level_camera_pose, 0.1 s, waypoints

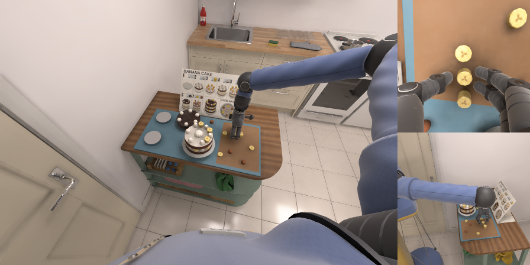R 220 770 615, 1 100 0, -15 0 -99, 40, tips 0 -32 177, 15 30 178, -15 31 178. Base. Head -8 51. Camera 1636, 0 78 62, 100 0 0
R555692404501600500485500401040t500500500i500500500m500500500 B500500500 E500500

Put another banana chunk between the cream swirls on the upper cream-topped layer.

R555693404501600500485500401040 B500499500 E502500
